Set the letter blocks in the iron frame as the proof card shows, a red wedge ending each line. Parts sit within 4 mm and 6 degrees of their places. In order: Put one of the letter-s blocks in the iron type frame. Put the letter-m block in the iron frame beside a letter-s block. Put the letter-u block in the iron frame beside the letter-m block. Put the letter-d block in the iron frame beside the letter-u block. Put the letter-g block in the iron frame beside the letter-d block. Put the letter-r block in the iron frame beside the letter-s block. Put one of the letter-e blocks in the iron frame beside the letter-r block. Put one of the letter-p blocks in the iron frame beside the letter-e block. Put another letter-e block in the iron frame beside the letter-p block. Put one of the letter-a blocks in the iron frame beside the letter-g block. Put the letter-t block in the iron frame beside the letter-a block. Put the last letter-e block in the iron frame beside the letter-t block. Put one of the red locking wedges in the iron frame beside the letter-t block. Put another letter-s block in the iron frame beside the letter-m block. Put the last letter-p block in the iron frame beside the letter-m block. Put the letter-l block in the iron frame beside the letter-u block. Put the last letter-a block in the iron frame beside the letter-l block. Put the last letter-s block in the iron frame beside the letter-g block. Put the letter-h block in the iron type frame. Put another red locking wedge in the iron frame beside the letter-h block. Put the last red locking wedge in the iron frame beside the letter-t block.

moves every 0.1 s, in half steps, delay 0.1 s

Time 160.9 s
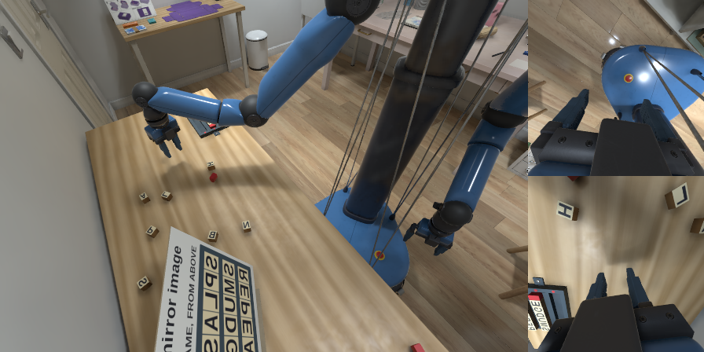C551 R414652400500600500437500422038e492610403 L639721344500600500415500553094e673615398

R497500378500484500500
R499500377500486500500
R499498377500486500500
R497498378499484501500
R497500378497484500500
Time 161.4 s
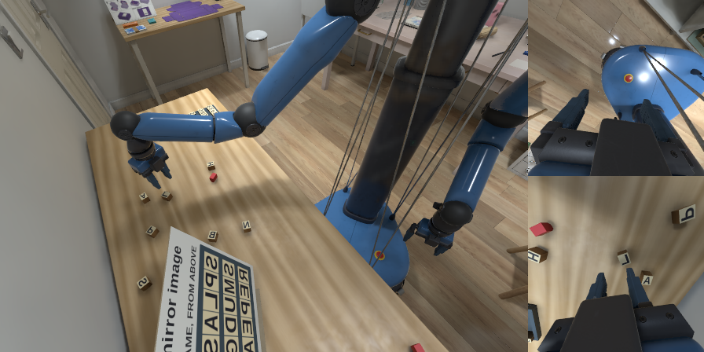C551 R413652366500600500449500414038e489605387 L639721344500600500415500553094e673615398

R499500380499486499500
R498498385500486500500
R500498401500488500500
R499500424499490501500
R498504449499494501500
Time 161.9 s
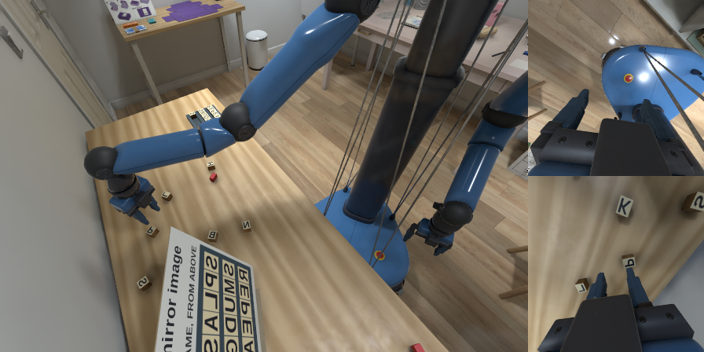C551 R413652337500600501460501408038e484593372 L639722344500600500415500553094e673615398

R499510473
R499510490
hold
hold
hold
hold
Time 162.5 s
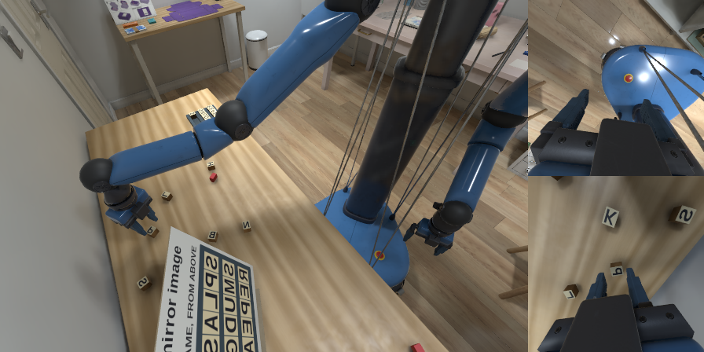C551 R412654334500600500461500408038e483591370 L639721344500600500415500553094e673615398

hold
R500510500500498500500
R499522499
R499530499
R500534500
R500532500
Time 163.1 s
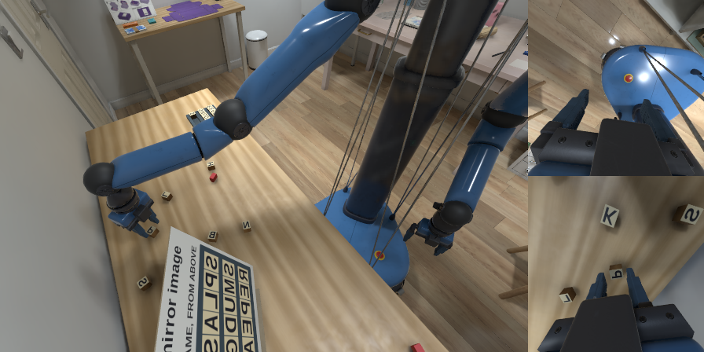C551 R412659333500600500462500408038e482589369 L639721344500600500415500553094e673615398

R500522500
R500510500
hold
hold
R500500500500500500477
hold
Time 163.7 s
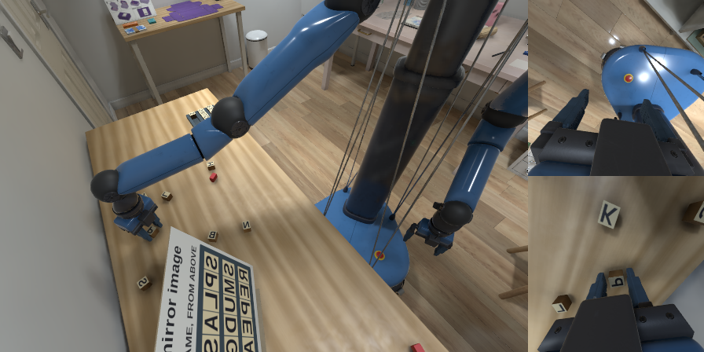C551 R412664333500600500462500408038e482588369 L639721344500600500415500553094e673615398

hold
hold
hold
hold
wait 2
R500486500
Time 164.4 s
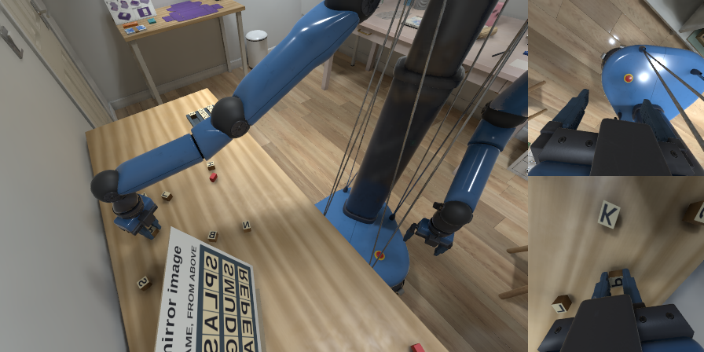C551 R412664333500600500462500408025e481588369 L639721344500600500415500553094e673615398

R499470501
R500454511500502500500
R502442526499504501500
R505456548499506501500
R505476569499508501500
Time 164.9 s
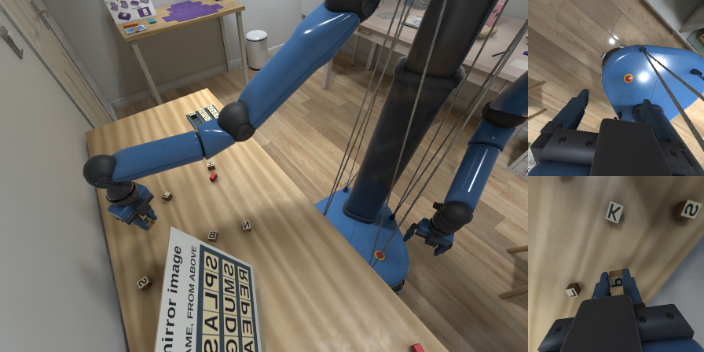C551 R412652339499600499459499409025e485596374 L639721344500600500415500553094e673615398

R503492593499512501500
R506498610497514503500
R507500618497514503500
R506500622497516503500
R506500622497516503500
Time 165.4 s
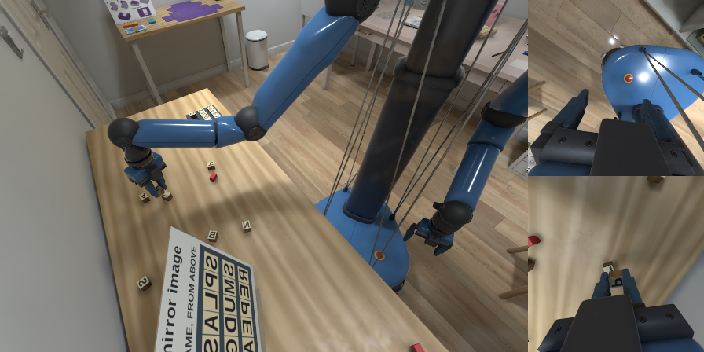C551 R414651369495600496448495415025e492608390 L639721344500600500415500553094e673615398

R507502620497516503500
R507502620497516503500
R507500620499516501500
R506500619497514503500
R506500619497514503500
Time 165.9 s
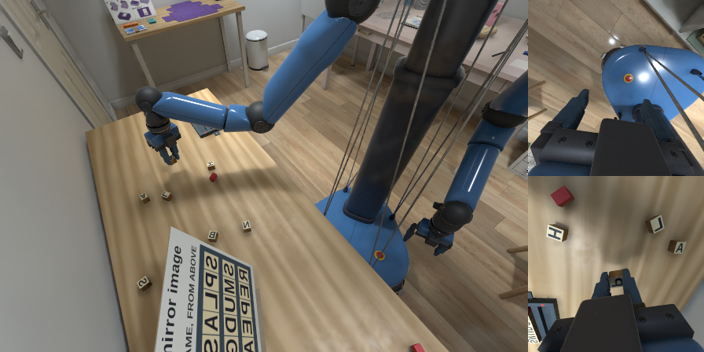C551 R416651403492599494436490424025e497614405 L639721344500600500415500553094e673615398

R506500622497516503500
R506500622497516503500
R507500620497516503500
R506500619497516503500
R506500619497514503500
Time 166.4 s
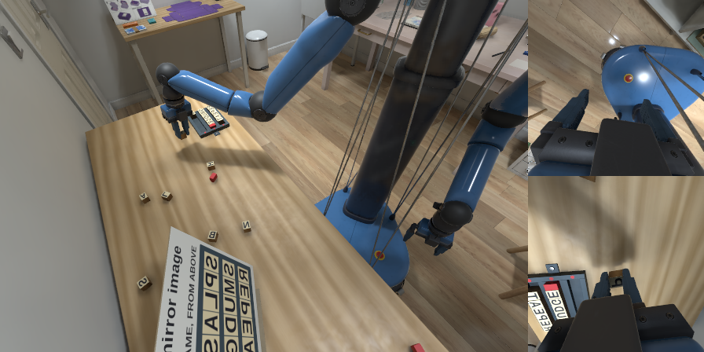C551 R417651436488599492425486435025e498613420 L639721344500600500415500553094e673615398

R506498619496514504500
R506498613496516504500
R505500603497514503500
R505506581499510501500
R504512560499508501500
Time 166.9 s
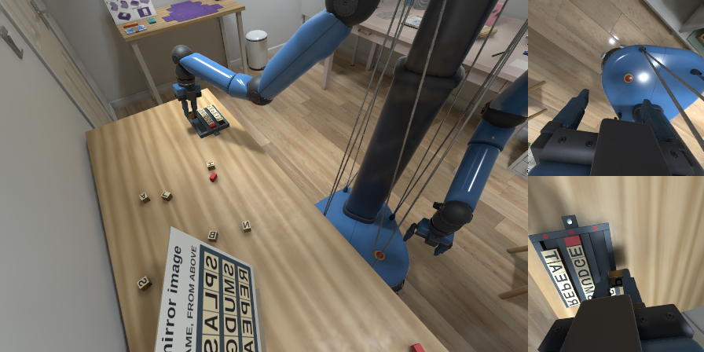C551 R419652464485598489419481445025e497608432 L639721344500600500415500553094e673615398

R502516534
R501516513
hold
R500502500
hold
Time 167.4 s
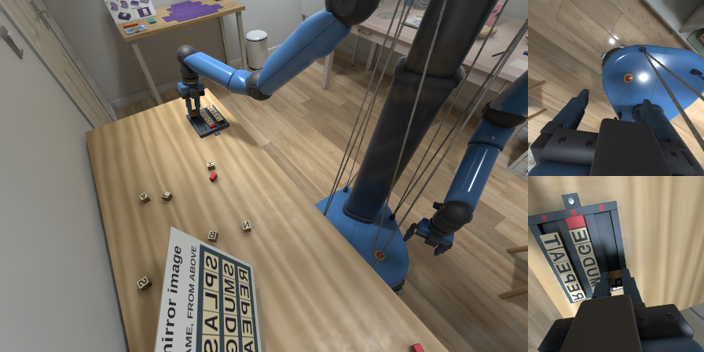C551 R419655470484598489417481447025e497606436 L639721344500600500415500553094e673615398

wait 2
R499508499
R497516500
R497518500
R500514500
R503508500
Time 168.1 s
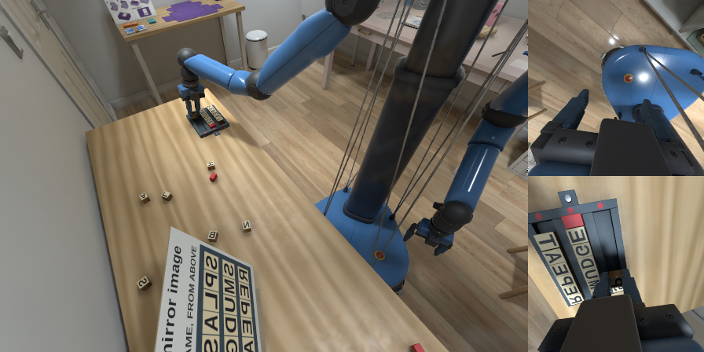C551 R419658470484598489417481447025e497606436 L639721344500600500415500553094e673615398

R503504503500500497500
R500506503504500493500
R497508500509500486500
R496512498513500479500
R494512500515500478500
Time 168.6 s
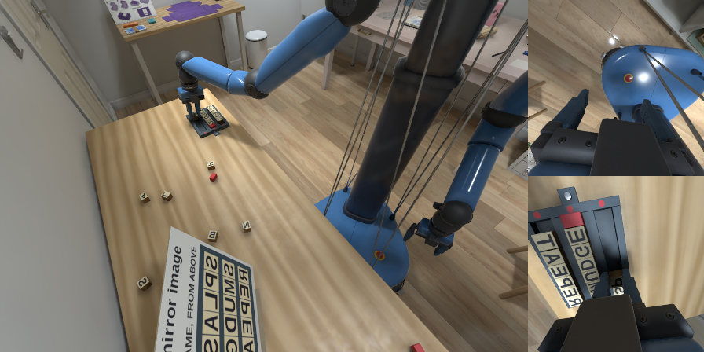C551 R419661471492599494416490447025e492602436 L639721344500600500415500553094e673615398

R497508503509500486500
R497504503
hold
hold
hold
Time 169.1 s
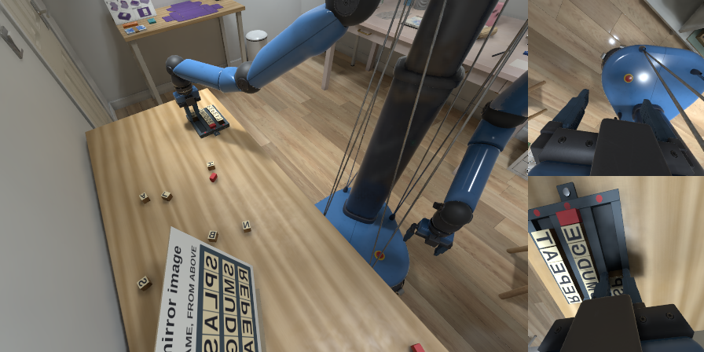C551 R418662471501600499416500446025e488599436 L639722344500600500415500553094e673615398

R500500500500500500510
R500500500500500500508
hold
hold
R500498500
R500486500
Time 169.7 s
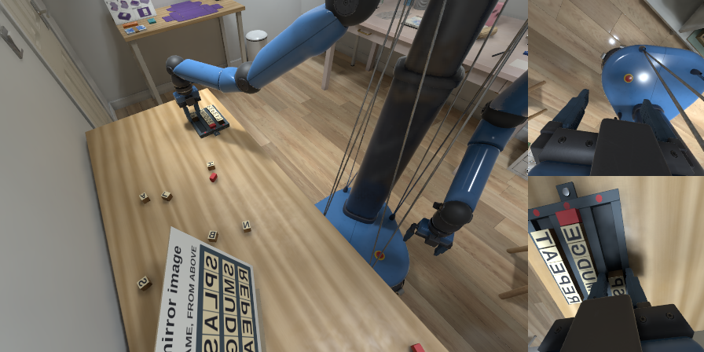C551 R418662471501600499416500446033e488599436 L639721344500600500415500553094e673615398

R500472497500502500500
R500458489500504500500
R499452473500506500505
R498466449500514500500
R496484424500520500500
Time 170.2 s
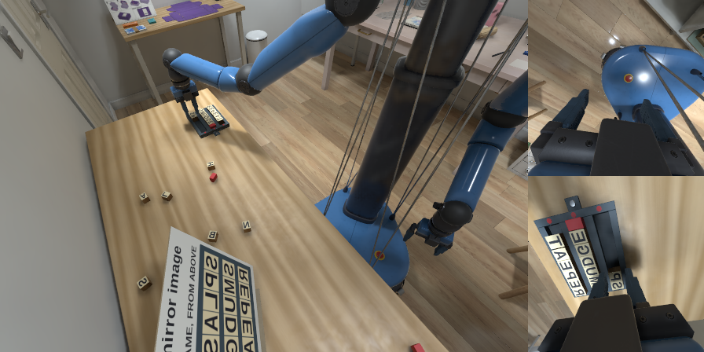C551 R418653467500600499413500450033e490602432 L639721344500600500415500553094e673615398

R495496399501526499500
R496500382501530499500
R496502377500532500500
R494500375500532500500
R496500374499532499500
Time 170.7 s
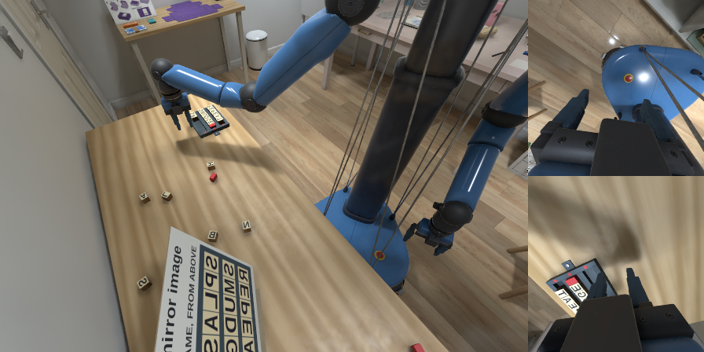C551 R416652437500600500403500475038e493609417 L639721344500600500415500553094e673615398

R496500374499534499500
R496500377500534500500
R494500375500532500500
R494500375499532501500
R496498377499532501500
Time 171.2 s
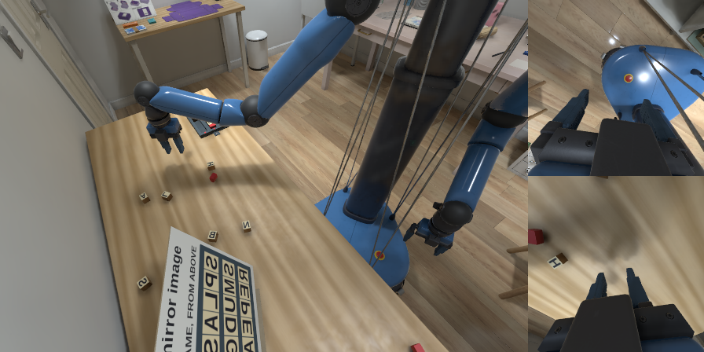C551 R415652402501600500400501507038e493610402 L639721344500600500415500553094e673615398

R496498380500532500500
R496500388500530500500
R496502409500524500500
R497504433499518501500
R498508460499512501500
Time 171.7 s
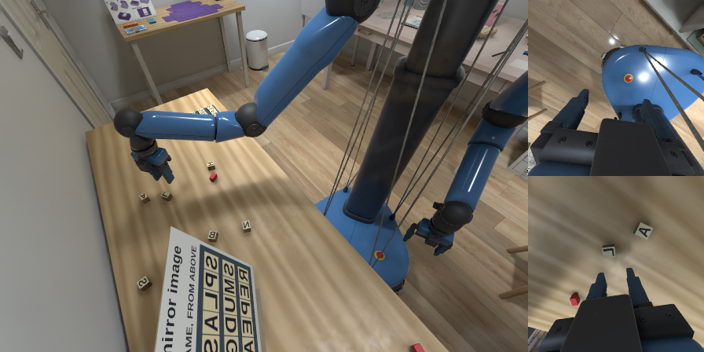C551 R414652372500600501406500533038e490607389 L639721344500600500415500553094e673615398

R499510482
R500506494
hold
hold
hold
hold
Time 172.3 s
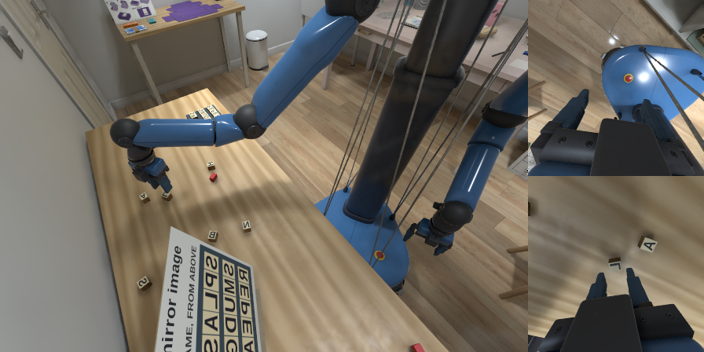C551 R414654368500600500407500537038e490606388 L639721344500600500415500553094e673615398

R500510500
R500522500499502499500
R503532500
R500534500
R500530500
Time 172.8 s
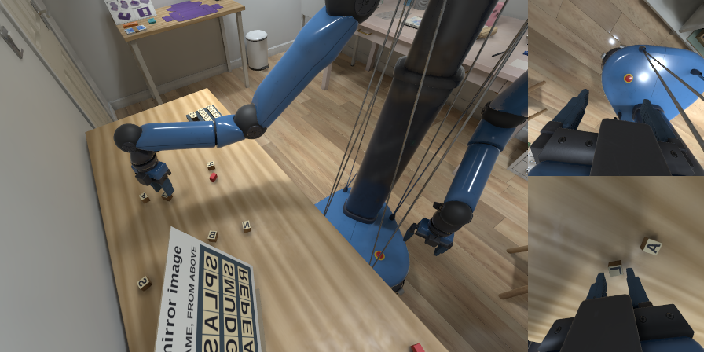C551 R414661368501600500407501537038e491607389 L639721344500600500415500553094e673615398

R500522500
R501512501
hold
hold
R501500499500500500477
hold
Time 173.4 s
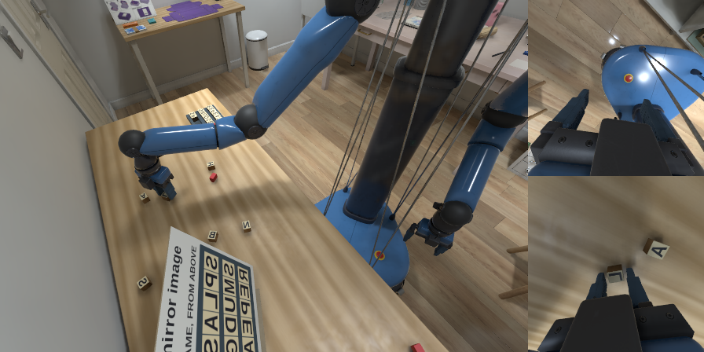C551 R414664368500600500407501537038e491607389 L639721344500600500415500553094e673615398

hold
hold
hold
hold
hold
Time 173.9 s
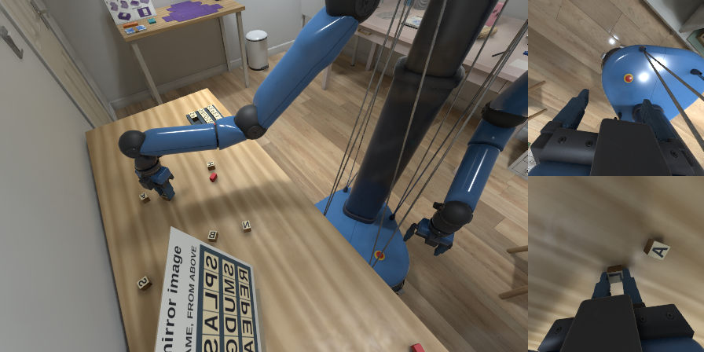C551 R414664368500600500407501537025e491607389 L639721344500600500415500553094e673615398

hold
R500486500
R500470503500502500500
R500452511500508500500
R501442524499516501500
R505454548499530501500
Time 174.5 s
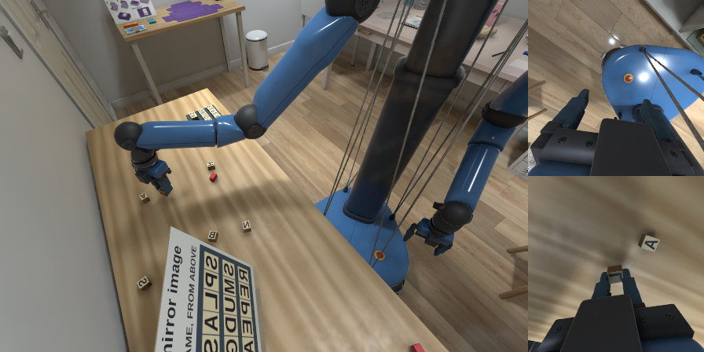C551 R414654371500600499410500543025e491607390 L639721344500600500415500553094e673615398

R507476571499546501500
R506490596497560503500
R509498613496570504500
R510500620493576504500
R510500620493578504500
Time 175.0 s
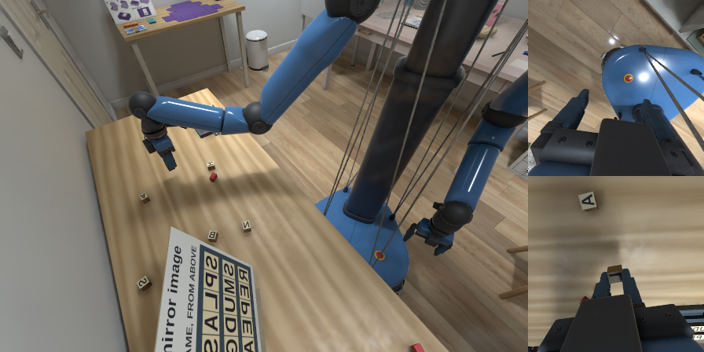C551 R416651398495600496450501586025e496613403 L639721344500600500415500553094e673615398

R510500620493578501500
R510500620493578501500
R510498620490578501500
R510500620490578501500
R510500620490578501500
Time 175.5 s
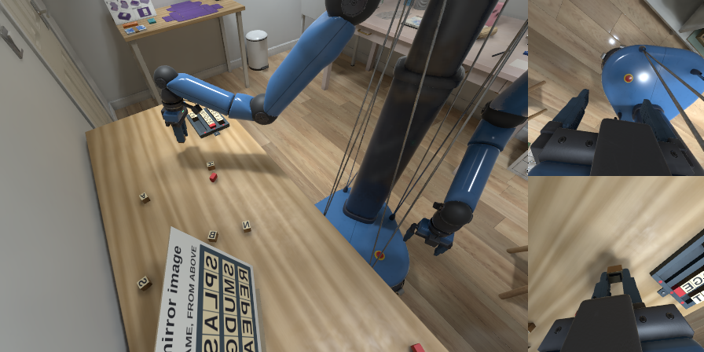C551 R419651431489599493523509597025e500614417 L639721344500600500415500553094e673615398

R510500620489576500500
R510498615487572498500
R509498605489566500500
R507506582492554500500
R504512560494538500500
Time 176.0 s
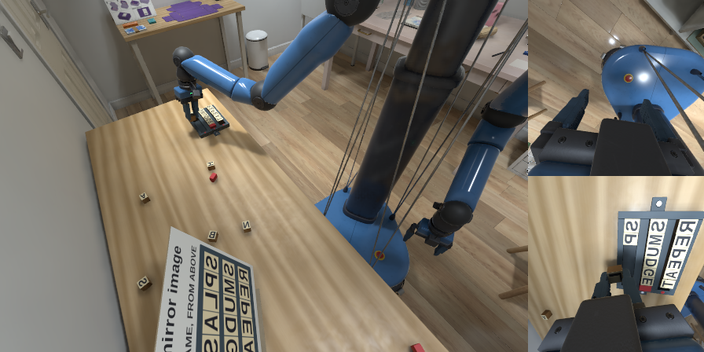C551 R421651461484598490577518561025e500611431 L639721344500600500415500553094e673615398

R502516534497522500500
R501516516499510499500
hold
R500502500
hold
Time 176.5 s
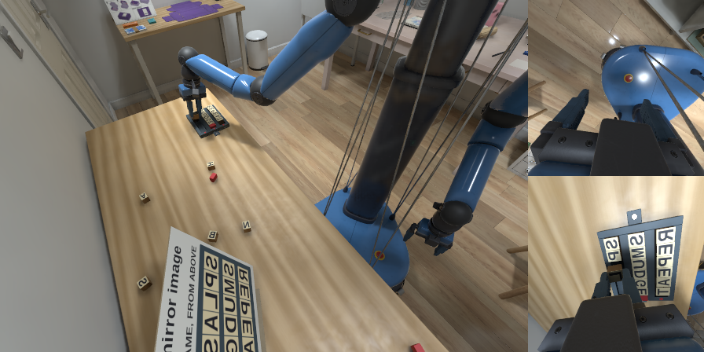C551 R422655466484598490583519552025e500610433 L639721344500600500415500553094e673615398

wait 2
R499510501497500500500
R497520503496498498500
R499520501
R500516500
R501510501
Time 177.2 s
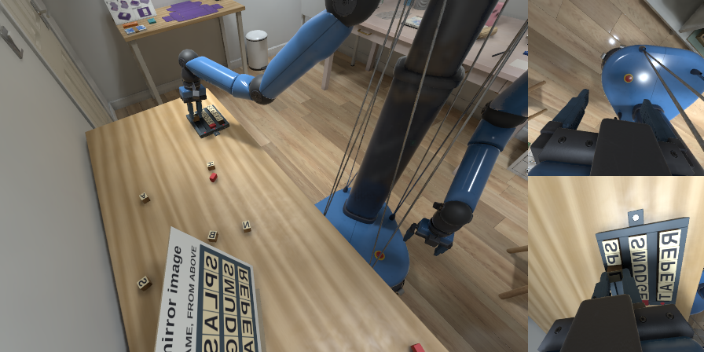C551 R421658466485598488583519553025e499609434 L639721344500600500415500553094e673615398

R504506502500500497500
R501506501504500493500
R497508500509500486500
R497512500513500479500
R496512501515500478500
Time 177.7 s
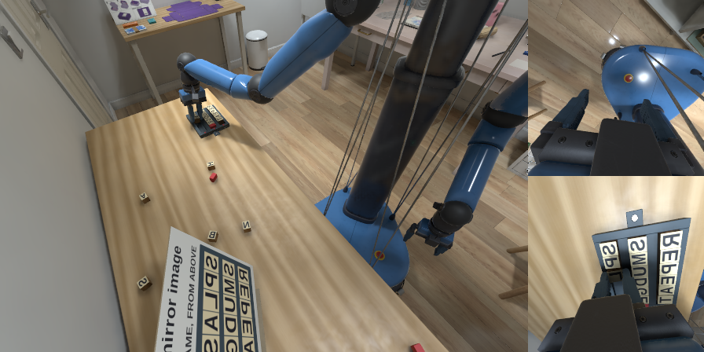C551 R421661466493599492584510553025e495606433 L639721344500600500415500553094e673615398

R497506503509500486500
R497506503
R498506504
hold
hold
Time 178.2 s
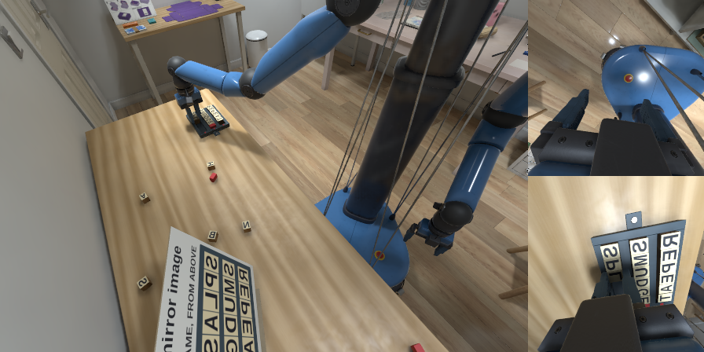C551 R421662467501600498584500554025e491603433 L639722344500600500415500553094e673615398

R499502501
hold
hold
R499502501
R500500500
hold
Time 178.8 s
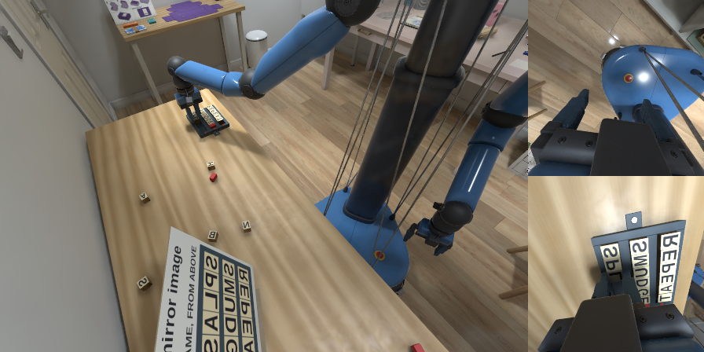C551 R421662467502600498584500554025e492603433 L639722344500600500415500553094e673615398

hold
hold
R499500501500500500510
R499500501500500500508
hold
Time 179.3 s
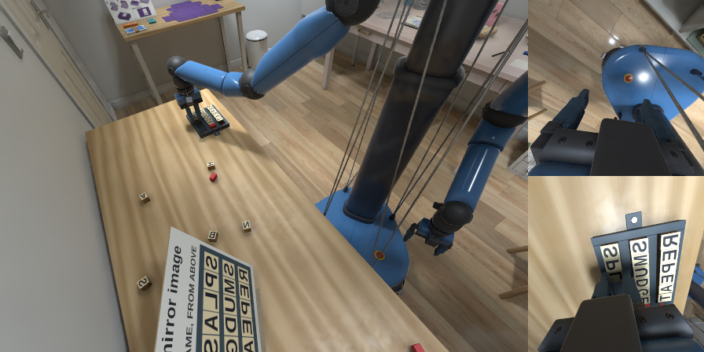C551 R421662467502600498584500554025e491603433 L639721344500600500415500553094e673615398

hold
hold
R500492500
R501482501
R499468493500498500500
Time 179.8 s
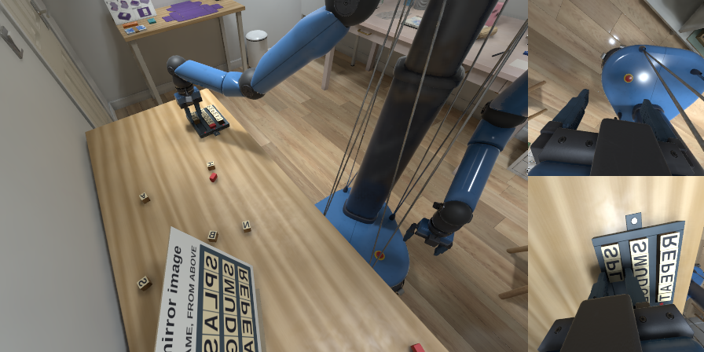C551 R421660467502600498584500554033e491603433 L639721344500600500415500553094e673615398

R495454483500492500505
R490460460501480501500
R485480437500468503500
R479496412497458503500
R473500393498448504500
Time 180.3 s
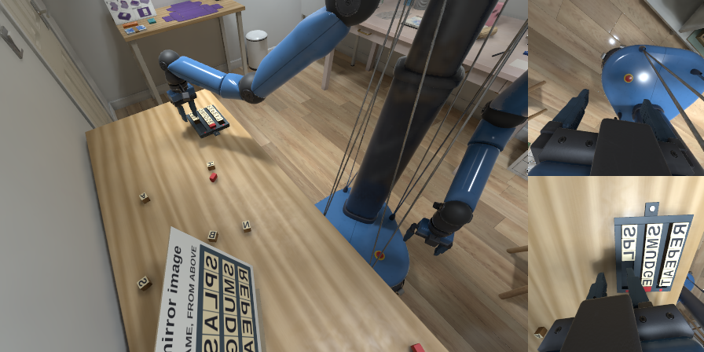C551 R417652453500600497569502572038e491605427 L639721344500600500415500553094e673615398

R470500382498442504500
R470500379497442506500
R470500379498442507500
R470502379500440506500
R470500379500440506500
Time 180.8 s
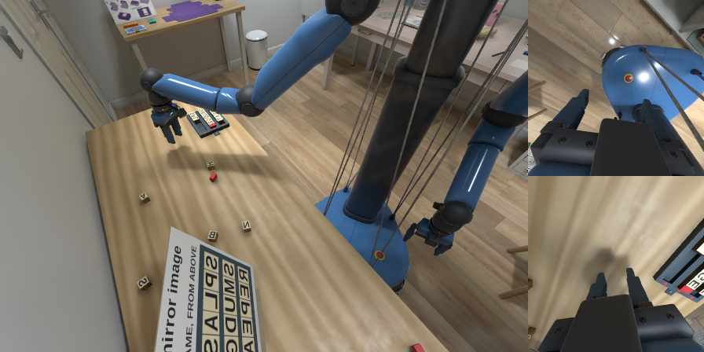C551 R409653420497600496519504598038e489607412 L639721344500600500415500553094e673615398

R469500380498442507500
R469500380498442507500
R470500379501442507500
R472498383503442509500
R473500388501444507500
